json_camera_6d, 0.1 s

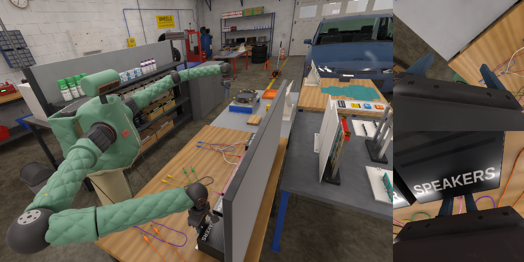R 21 423 820, 10 87 49, -48 47 -74, 26. L 253 -314 1586, 9 87 49, 10 48 -87, 110. Base. Camera 814, -10 -87 -49
{"right": {"position": [0.021, 0.423, 0.820], "rotation": [0.870, 0.164, -0.465, -0.484, 0.468, -0.739], "gripper": 0.026}, "left": {"position": [0.253, -0.314, 1.586], "rotation": [0.990, -0.131, 0.043, 0.102, 0.482, -0.870], "gripper": 0.110}, "base": [0.000, 0.000, 0.000]}

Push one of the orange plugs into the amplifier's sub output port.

{"right": {"position": [0.012, 0.399, 0.808], "rotation": [0.850, 0.183, -0.493, -0.517, 0.462, -0.720], "gripper": 0.026}, "left": {"position": [0.253, -0.314, 1.586], "rotation": [0.990, -0.131, 0.043, 0.102, 0.482, -0.870], "gripper": 0.110}, "base": [0.000, 0.000, 0.000]}
